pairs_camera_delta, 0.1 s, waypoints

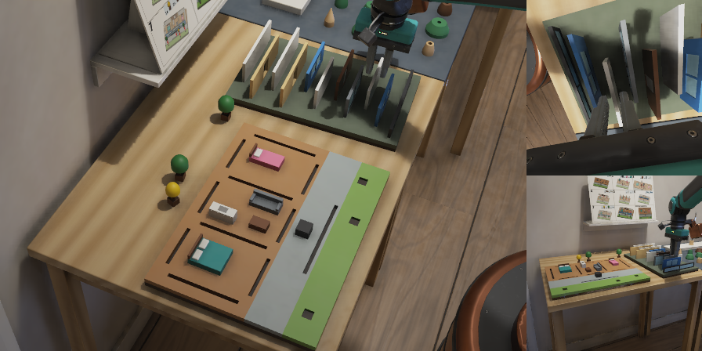R 228 -214 1513, -5 66 75, -94 -29 19, 18. Camera 1830, 5 -66 -75

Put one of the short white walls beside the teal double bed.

position x=-1 y=+15 z=+17 rotation rx=+0.0 ry=+0.0 rz=-0.2
